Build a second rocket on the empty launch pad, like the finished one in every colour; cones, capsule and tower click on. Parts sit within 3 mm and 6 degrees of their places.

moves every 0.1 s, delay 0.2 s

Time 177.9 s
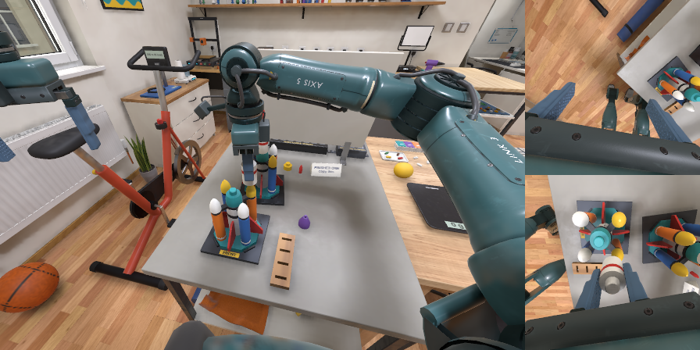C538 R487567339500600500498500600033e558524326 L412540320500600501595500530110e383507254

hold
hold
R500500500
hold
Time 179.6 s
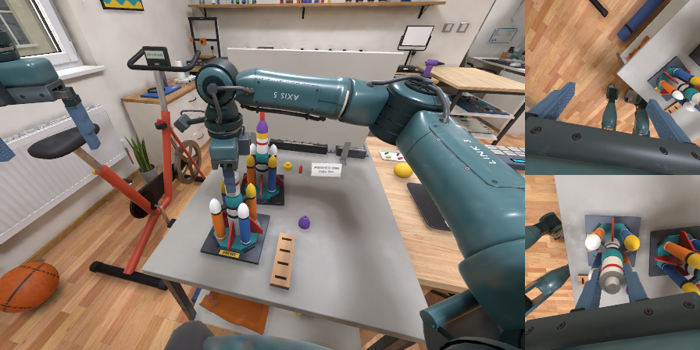C538 R481572337499600500497500600033e555527327 L412540320500600501595500530110e383507254

hold
hold
R500501500500500500513
hold
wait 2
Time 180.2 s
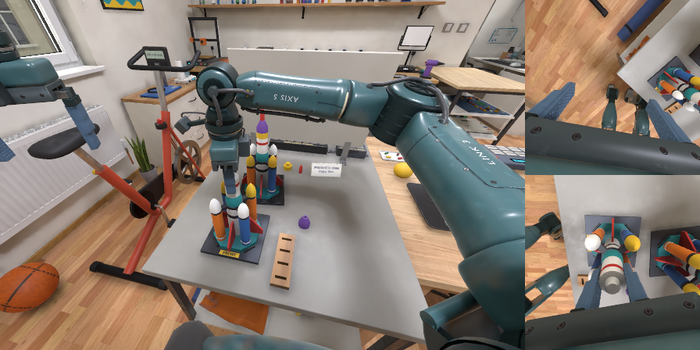C538 R481573337499600500497500600038e555527327 L412540320500600501595500530110e383507254

R500493500
R500481500
R502467501500501500500
R505454504500503502500
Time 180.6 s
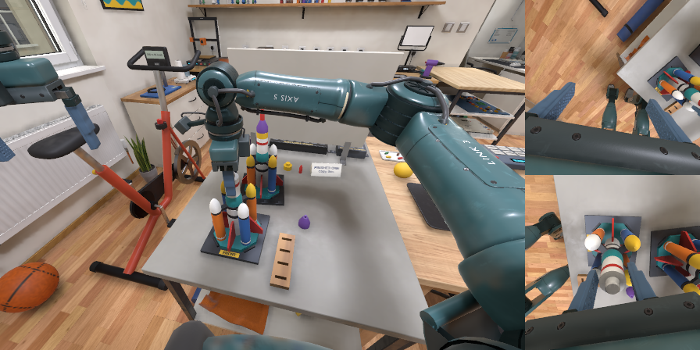C538 R481572337499600500497500600046e555527327 L412540320500600501595500530110e383507254

R515459511500508504500
R531479522500514507500
R541501530501518510500
R543518533502519511500
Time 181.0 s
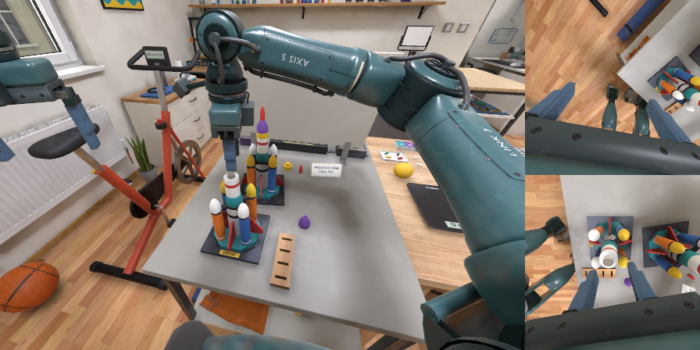C538 R485555339496600500503500600046e558520325 L412540321500600501595500530110e384507254

R540526533502519510500
R538528535503519509500
R535528538504519509508e534516487
R532528542504519509500
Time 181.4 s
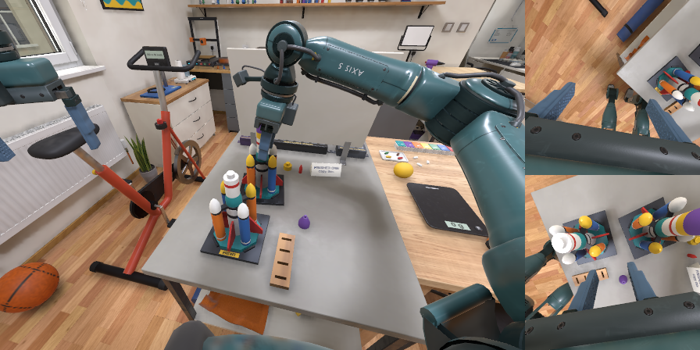C538 R505562355480598507535500594046e584529320 L412540320500600501595500530110e383507254

R528528545505519509500
R524528548506519508500
R520528551507519508500
R516529553508519507500
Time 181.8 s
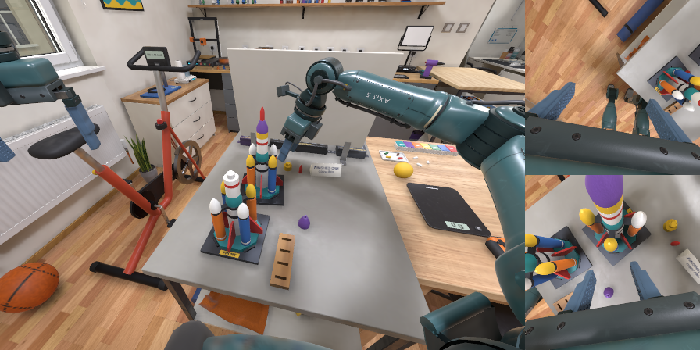C538 R519575374471593521560501580054e592536316 L412540320500600501595500530110e383507254

R512530553508519507500
R507532552509519506500
R503534549508517505500
R499536544507513504500
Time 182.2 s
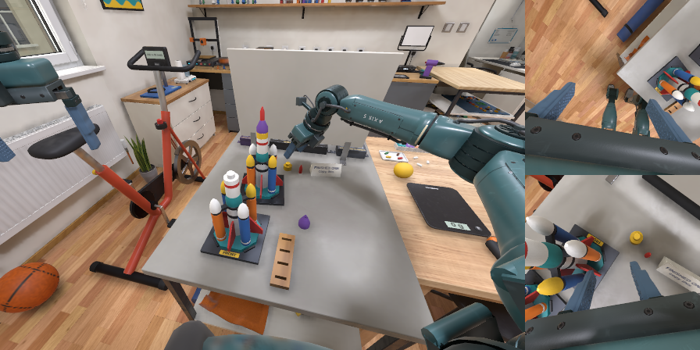C538 R526588397470587539581501559054e589543318 L412540320500600501595500530110e383507254

R496534535505508502500
R493527523503504501500
R493516513
R496506505
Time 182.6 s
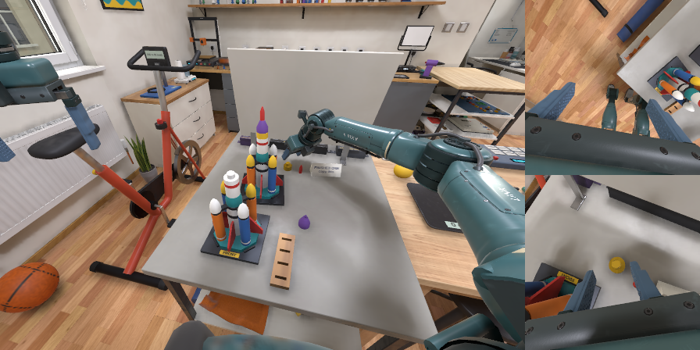C538 R527602413474582551589501545054e580549322 L412540320500600501595500530110e383507254

hold
hold
hold
R500511501
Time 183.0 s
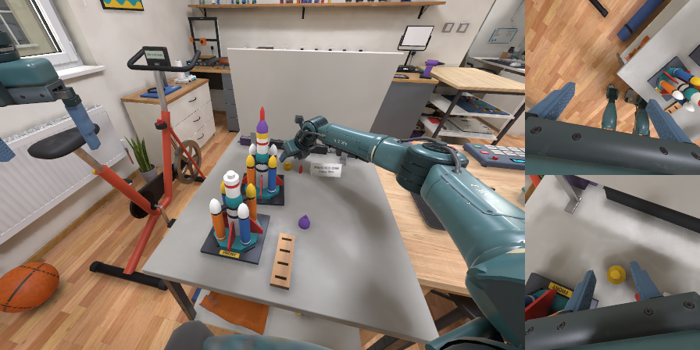C538 R525606417474581552590501544054e575552323 L412540320500600501595500530110e383507254

R501521501499500500500
R500524500
R500521500
R500513500
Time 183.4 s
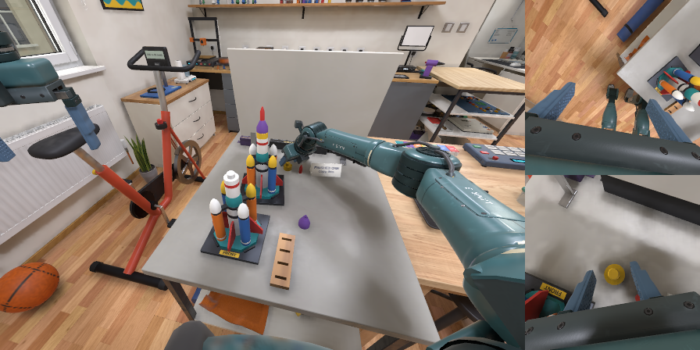C538 R525612417474582551590501544054e574554323 L412540320500600501595500530110e383507254

hold
hold
R500500500500500500460
R500500500500500500460
R500500500500500500460
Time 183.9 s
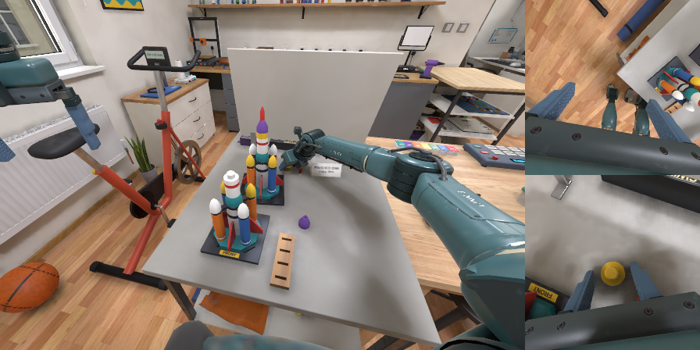C538 R525616417474582551590501544054e572556323 L412540320500600501595500530110e383507254

R500500500500500500460
R500500500500500500464
hold
hold
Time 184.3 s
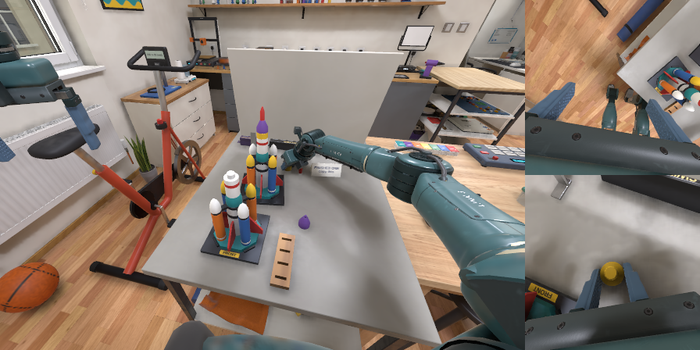C538 R525616417474582551590501544033e572557323 L412540320500600501595500530110e383507254

hold
R500487499
R502474497
R506462490e522477498
R510455483e531474493
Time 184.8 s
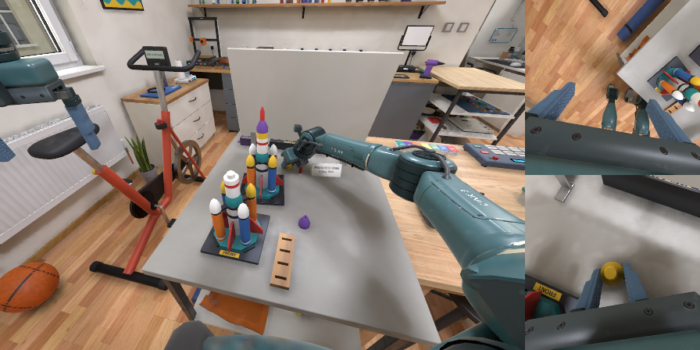C538 R525613416474582551590501544033e573556323 L412540320500600501595500530110e383507254

R513452476
R513452471
R508453466499499499500
R500455463499498499500
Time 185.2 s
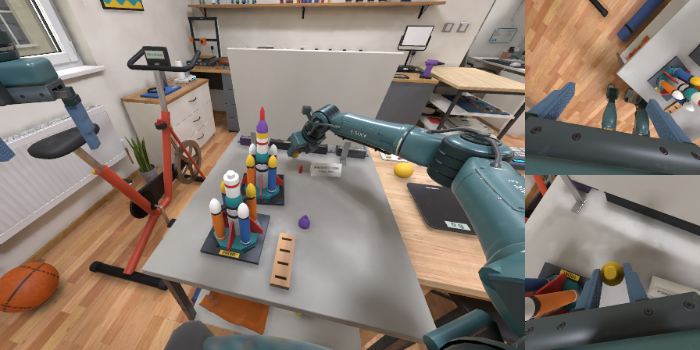C538 R530593408474581552590501544033e585545320 L412540320500600501595500530110e383507254

R490460461500498500500
R481465459500498500500
R473470459499498500500
R467474459499498500500
